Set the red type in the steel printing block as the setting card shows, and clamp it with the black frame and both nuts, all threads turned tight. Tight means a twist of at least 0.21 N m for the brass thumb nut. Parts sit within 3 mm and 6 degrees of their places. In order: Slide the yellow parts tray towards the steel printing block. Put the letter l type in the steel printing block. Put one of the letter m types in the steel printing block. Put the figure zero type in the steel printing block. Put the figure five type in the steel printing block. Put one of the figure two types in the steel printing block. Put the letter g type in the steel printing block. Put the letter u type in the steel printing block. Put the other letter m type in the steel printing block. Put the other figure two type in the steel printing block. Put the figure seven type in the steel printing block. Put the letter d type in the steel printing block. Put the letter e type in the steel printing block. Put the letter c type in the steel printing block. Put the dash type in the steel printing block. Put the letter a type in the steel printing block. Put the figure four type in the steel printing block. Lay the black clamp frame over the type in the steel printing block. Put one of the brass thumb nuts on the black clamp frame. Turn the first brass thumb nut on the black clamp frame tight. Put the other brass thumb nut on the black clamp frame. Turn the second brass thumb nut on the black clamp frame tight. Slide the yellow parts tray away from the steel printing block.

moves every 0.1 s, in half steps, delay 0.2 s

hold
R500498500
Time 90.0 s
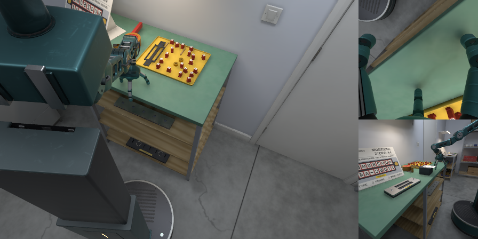C555 R443725462500600500506500600148t500416653i573542653m427542653e442642419

R500496502
R500496502
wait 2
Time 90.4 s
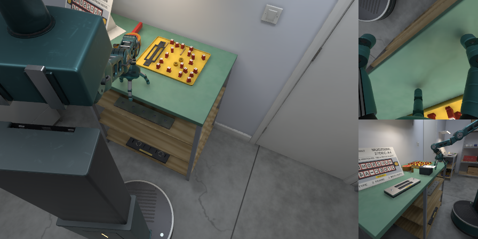C555 R443724462500600500506500600148t500416653i573542653m427542653e442642419

R504498502500504500500
R518484516504524496500
R536468536508548494500
R554454552512570492500
R566442560514584490500
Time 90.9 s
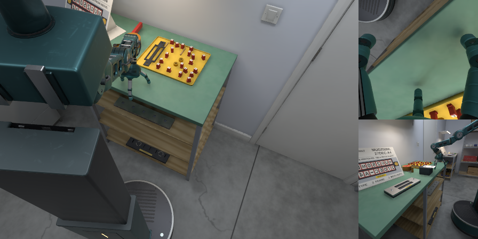C555 R446722465502600502519498598148t500416653i573542653m427542653e445640420

R572438564514590492500
R570436562516592494500
R570434560516592494500
R568434558516592496500
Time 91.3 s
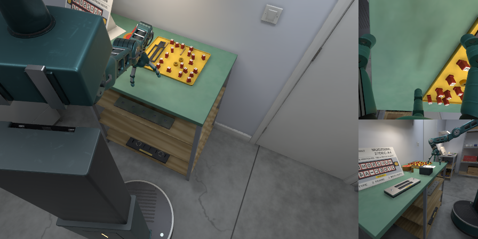C555 R462708480513599508579484560148t500416653i573542653m427542653e455631423

R570432560518592496500
R570434558520590498500
R570432558522590500500
R568432556524590502500
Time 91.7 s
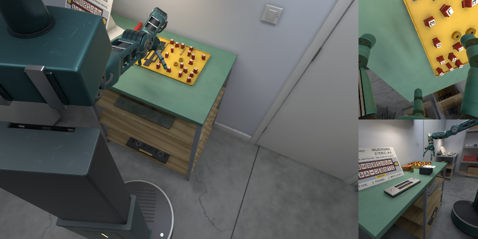C555 R476695491521597508598478501148t500416653i573542653m427542653e463625424

R568430556530588504500
R570430554534586506500
R572430554538584508500
R570432552540578508500
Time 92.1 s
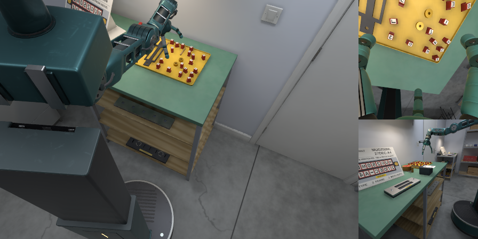C555 R491679504525596511576488436148t500416653i573542653m427542653e468621424

R556444542536562508500
R540458532530542506500
R522478516516522502500
hold
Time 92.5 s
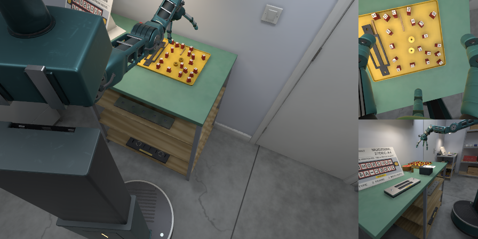C555 R506664515527593525529517406148t500416653i573542653m427542653e471620423

hold
hold
R500502500500500500500
R500502500500498498500t500503500i498499500m502499500
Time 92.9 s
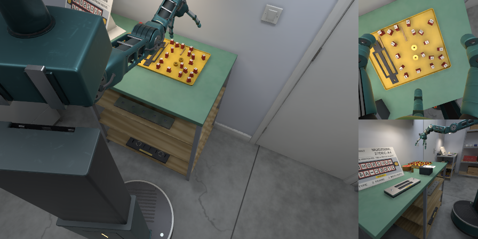C555 R507664515528593526526519405148t500416653i573542653m427542653e470621423

R498508492492482486500t500508500i493496500m507496500
R496518484484464470500t500512500i490494500m510494500
R496524478476448458500t500506501i498499501m502499501
R496530474470436452500t500508502i489494503m511494503
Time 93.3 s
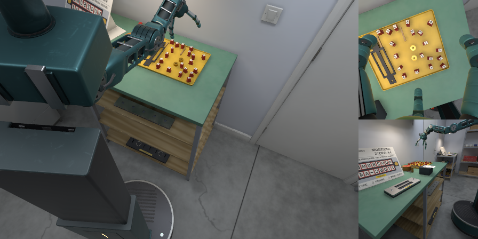C555 R507665514532591525536512408140t500422653i568539653m432539653e470623423

R496530472470428452500t500498499i497498499m503498499
R498532470470426454500t500499498i500500498m500500498
R500532470470424456500t500500499i502501498m498501498
R500532472470422460500t500507501i492496501m508496501
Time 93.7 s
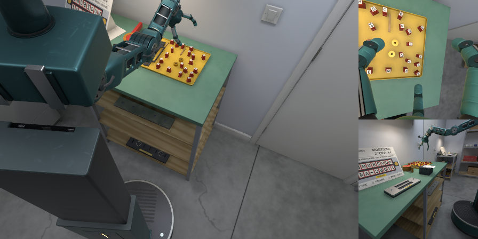C555 R506671509551582528574475438124t500428653i560534654m440534654e467631420

R502532470472422462500t500516501i479488501m521488501
R502532470474420464500t500500499i501501500m499501500
R500532468474418466500t500494499
R498528466476418468500
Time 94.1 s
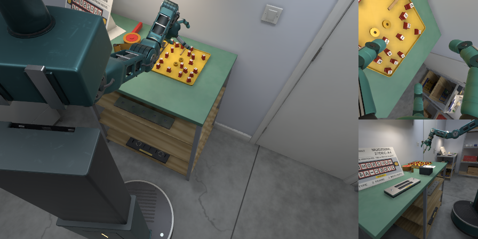C555 R507678502553572543582442495101t500438653i549528654m451528654e466639415

R498528462478416470500i505503499m495503499
R498528460478414472500
R496526458480414474500
R496524456482416474500
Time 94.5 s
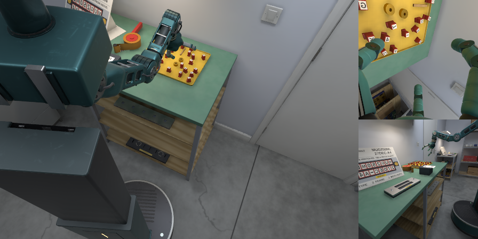C555 R506685495537570561550430551124t500429653i561535653m439535653e468647409

R494522454482416474500
R494518452484416474500
R492516450484414474500
R490516448484414472500
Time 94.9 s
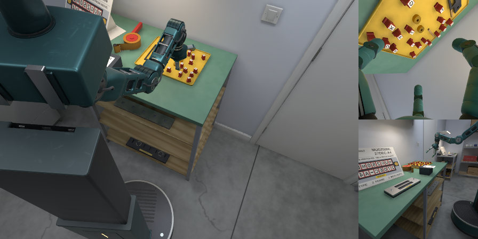C555 R504690483505575565485436575125t500429652i561535653m439535653e469653403

R490514448482414470500
R490514448482414468500
R490512450480414468500
R490512450478416468500
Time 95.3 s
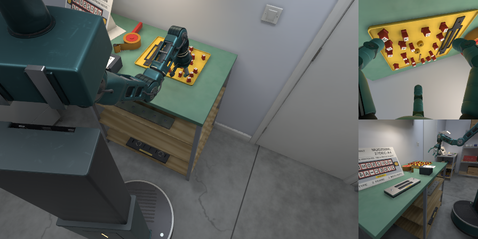C555 R502693473486583554434452558125t500429652i561535653m439535653e467659397

R490510452478418466500
R490510452476418466500
R490510452472420466500
R492510456472424466500
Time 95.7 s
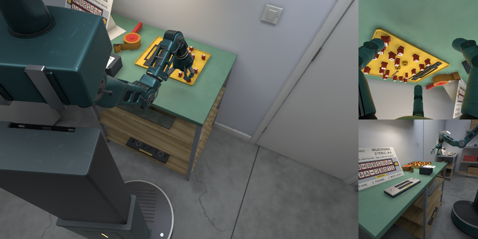C555 R500696460483596524402482502125t500429652i561535653m439535653e463663393

R492508464476438472500
R494506474482456480500
R498504486490476488500
hold
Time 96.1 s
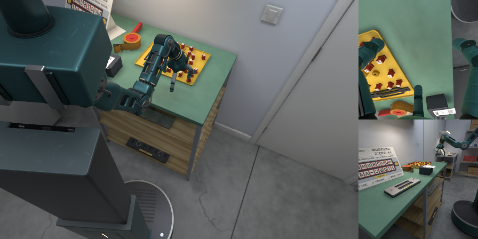C555 R498698451498600501409499458125t500429652i561535653m439535653e458667388

hold
hold
B500500502
B501500508
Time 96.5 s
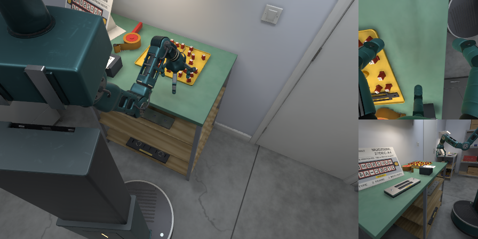C555 R499698451500600500411500455125t500429652i561535653m439535653e458668388

B502500518
B503500528
R496500502 B504500537
B505500545
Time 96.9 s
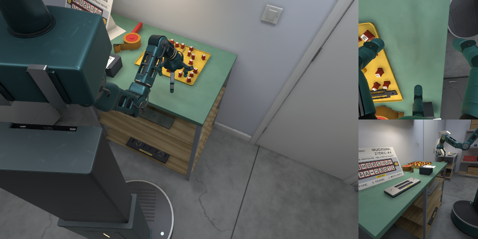C555 R493698454500600500413500451125t500429652i561535653m439535653e455668390

R498500502 B506500552
B507500558
R498500500500498500500 B508500565
R498500500 B508500571
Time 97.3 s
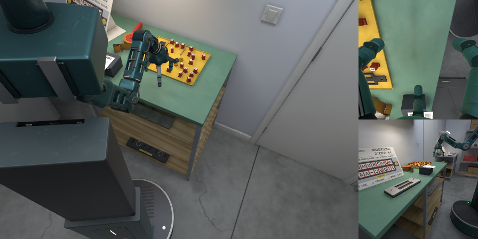C555 R469698465500600500423500436125t500429652i561535653m439535653e445668394

B508501575
B509501577
B510501579
B509501580
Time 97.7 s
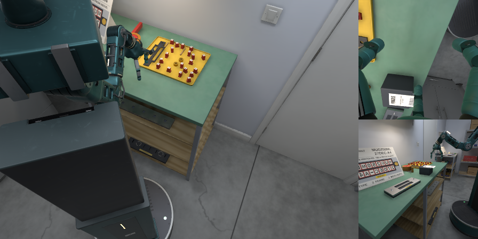C555 R440698472500600500438500422125t500429652i561535653m439535653e430668398

B509501581
B509501579
B509501576
B509501573
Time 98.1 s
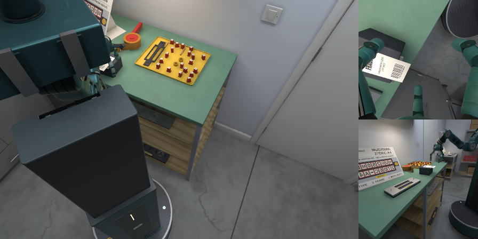C555 R400698471500600500462500408125t500429652i561535653m439535653e412668397

B508501569
B507501563
B506500556
B506500550
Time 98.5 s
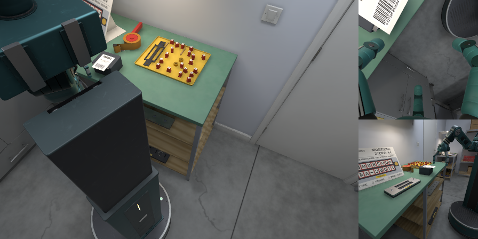C555 R374698465500600500479500402125t500429652i561535653m439535653e398668394

B505500543
R501500502 B504500534
B503500524
B502500516
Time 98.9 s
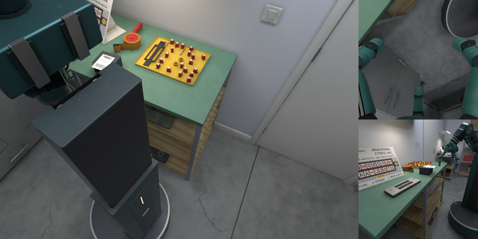C555 R357698457500600500493500400125t500429652i561535653m439535653e389668390

R503500501500502500500
B505500497
B514500488
R499500503 B525500478
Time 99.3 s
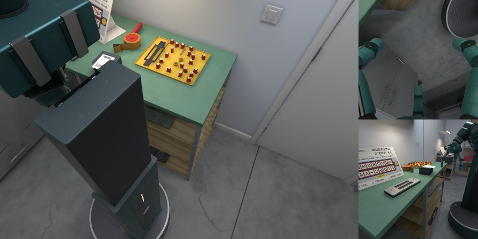C555 R353698456500600500494500400125t500429652i561535653m439535653e387668390

B535499469
B544499461
R497504507 B551498456
B558497451
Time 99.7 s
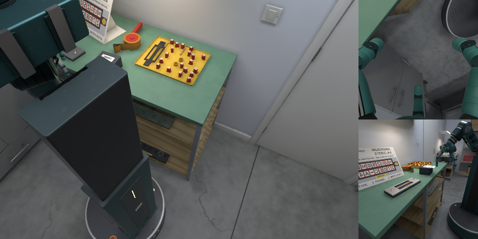C555 R351698470500600500486500401125t500429652i561535653m439535653e380668402

B562497448
B565497447
B566497445
B565497445
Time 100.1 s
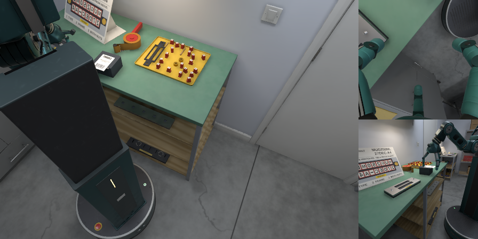C555 R352698498500600500470500405125t500429652i561535653m439535653e368668425

B563497447
B558497451
B552497457
B545498464
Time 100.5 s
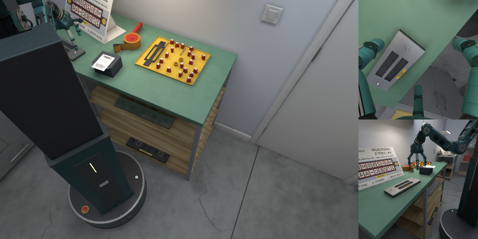C555 R356698526500600500455500411125t500429652i561535653m439535653e361668451

B536499472
R501498496 B525499480
B515499487
R500496493 B505499495
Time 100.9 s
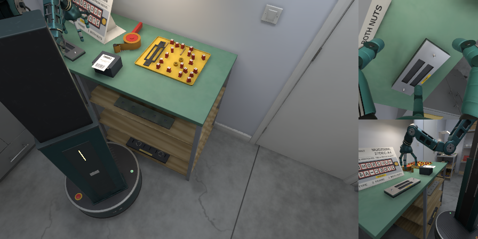C555 R360699542500600500447500415125t500429652i561535653m439535653e358668467

B500499494
B498499484
B498499472
R502502504 B497499462
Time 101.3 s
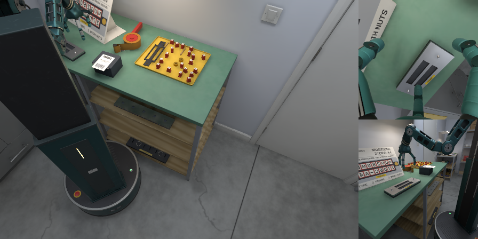C555 R365698542500600500444500417125t500429652i561535653m439535653e359668468

B497499453
B496500445
R503498497 B495500438
B495500433
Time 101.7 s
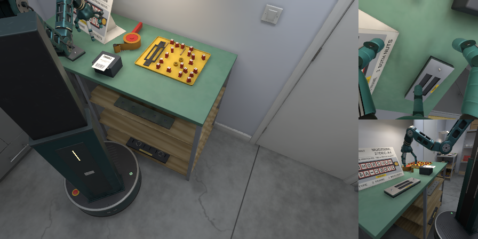C555 R383698542500600500434500425125t500429652i561535653m439535653e368668468

B495500428
B495500424
B494500421
B494500420
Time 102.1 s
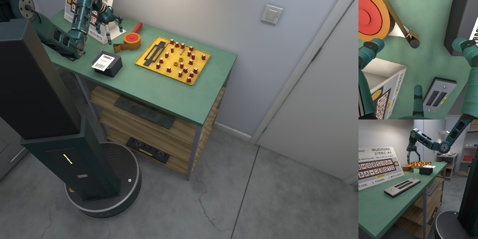C555 R413698534500600500419500441125t500429652i561535653m439535653e383668466

B494500420
B494500421
R500500500 B494500424
B495500429
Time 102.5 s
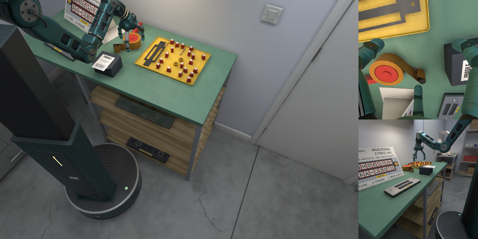C555 R446698516500600500406500465125t500429652i561535653m439535653e397668459

B495500435
B495499442
B496499450
B497499458
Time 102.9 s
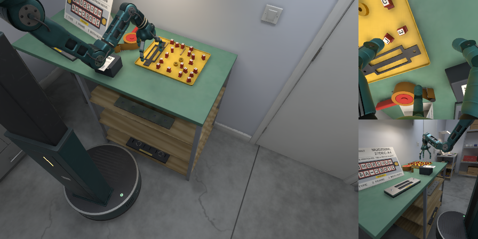C555 R467698499500600500401500483125t500429652i561535653m439535653e408668451

R498500501 B497499468
B498499479
R497500503 B499499489
R497500503
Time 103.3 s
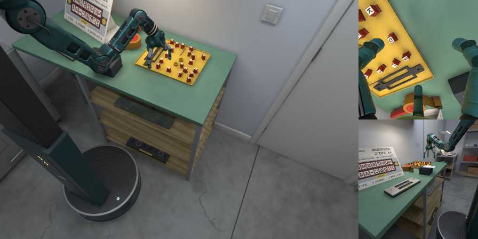C555 R475698489500600500400500492125t500429652i561535653m439535653e413668446

hold
hold
hold
hold
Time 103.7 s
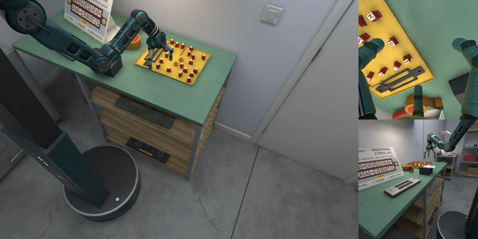C555 R474698489500600500400500492125t500429652i561535653m439535653e413668446

B500500500
R500510500e500510500
R500526500e500526500
R500542500e500538500
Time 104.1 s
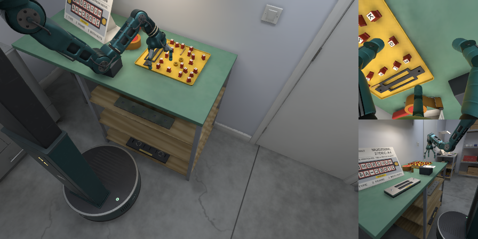C555 R474700489500600500400500492125t500429652i561535653m439535653e413668446

R500548500e499542498
R500546500e497542499
R500538500e500540500
R500522500e503532503
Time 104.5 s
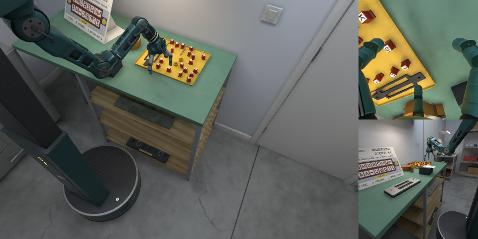C555 R474710489500600500400500492125t500429652i561535653m439535653e413677446

hold
hold
hold
hold
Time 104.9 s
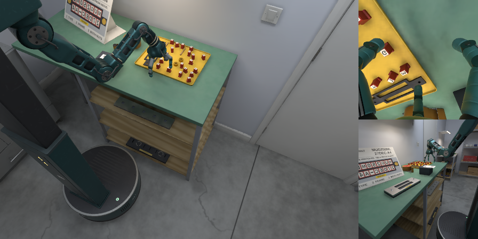C555 R474712489500600500400500492125t500429652i561535653m439535653e413681446

hold
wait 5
R502524504
R504546505
R503548503
